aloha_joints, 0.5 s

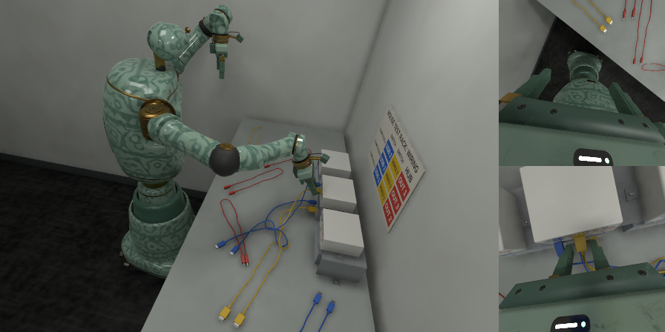R joints 102 54 -99 86 87 -77 83, 648 -390 114, 47 -19 -86, -37 -93 0, 33. L joints 140 31 -81 110 -93 130 -140, 333 105 393, 0 0 -100, 0 -100 0, 110. Torso joints 274. Base. Camera 216 -1102 793, 18 78 -60, 98 -18 7
[2.444, 0.548, -1.416, 1.923, -1.632, 2.267, -2.442, 1.00, 1.778, 0.939, -1.737, 1.496, 1.510, -1.339, 1.448, 0.30, 0.274, 0.000, 0.000, 0.000]

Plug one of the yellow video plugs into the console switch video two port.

[2.443, 0.546, -1.416, 1.922, -1.632, 2.267, -2.442, 1.00, 1.839, 1.058, -1.740, 1.672, 1.533, -1.466, 1.594, 0.30, 0.274, 0.000, 0.000, 0.000]
